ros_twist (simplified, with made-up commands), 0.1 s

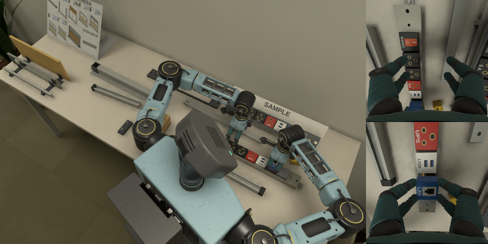R 452 -78 800, -2 1 -100, 96 27 -2, 37, tips 18 -26 130, 19 27 130, -19 27 130, -19 -26 130. L 439 123 813, 0 0 -100, 96 27 0, 74, tips 19 45 131, 19 -45 131, -19 -45 131, -19 45 131. Base. Camera -145 -217 1902, 34 42 -84, 74 -67 -3

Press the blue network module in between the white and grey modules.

right_twist: {linear: {x: 0.001, y: -0.011, z: -0.049}, angular: {x: 0.11, y: 0.17, z: -0.04}}
right_gripper: {position: 0.022}
right_thumb: {thumb_x: 0.000, thumb_y: 0.000, thumb_z: 0.000}
right_index: {index_x: 0.000, index_y: 0.000, index_z: 0.000}
right_middle: {middle_x: 0.000, middle_y: 0.000, middle_z: 0.000}
right_ring: {ring_x: 0.000, ring_y: 0.000, ring_z: 0.000}
left_twist: {linear: {x: 0.000, y: 0.000, z: 0.000}, angular: {x: 0.00, y: 0.00, z: 0.00}}
left_gripper: {position: 0.074}
left_thumb: {thumb_x: 0.000, thumb_y: 0.000, thumb_z: 0.000}
left_index: {index_x: 0.000, index_y: 0.000, index_z: 0.000}
left_middle: {middle_x: 0.000, middle_y: 0.000, middle_z: 0.000}
left_ring: {ring_x: 0.000, ring_y: 0.000, ring_z: 0.000}
cmd_vel: {linear: {x: 0.000, y: 0.000}, angular: {z: 0.00}}
